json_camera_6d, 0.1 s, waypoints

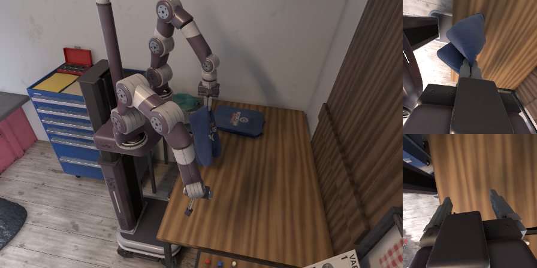R -8 262 1122, 7 32 94, 98 15 -13, 90. L 32 -130 1236, -3 77 63, 98 15 -13, 7. Base. Camera 1865, 3 -77 -64
{"right": {"position": [-0.008, 0.262, 1.122], "rotation": [0.178, -0.935, 0.307, 0.981, 0.145, -0.126], "gripper": 0.090}, "left": {"position": [0.032, -0.130, 1.236], "rotation": [0.192, -0.618, 0.762, 0.981, 0.145, -0.129], "gripper": 0.007}, "base": [0.000, 0.000, 0.000]}

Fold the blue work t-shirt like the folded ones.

{"right": {"position": [-0.008, 0.262, 1.122], "rotation": [0.185, -0.934, 0.305, 0.980, 0.153, -0.127], "gripper": 0.090}, "left": {"position": [0.051, -0.115, 1.249], "rotation": [0.192, -0.619, 0.762, 0.981, 0.146, -0.128], "gripper": 0.006}, "base": [0.000, 0.000, 0.000]}
